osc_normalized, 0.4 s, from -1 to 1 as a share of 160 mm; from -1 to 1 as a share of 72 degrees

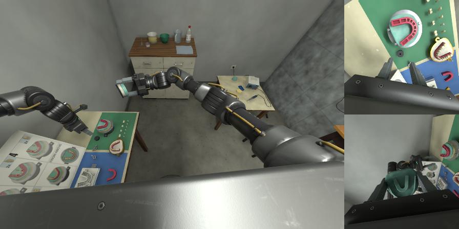R 573 201 324, -17 98 -2, 1 -2 -100, 75. L 467 458 116, 2 -4 -100, -70 -71 2, 45. Base. Camera 122 -6 725, 56 -5 -83, -9 -100 0

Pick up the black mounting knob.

[0.000, 0.000, 0.000, 0.000, 0.000, 0.000, -0.18, -0.013, 0.025, -0.213, 0.021, 0.012, 0.004, 0.18, 0.000, 0.000, 0.000]
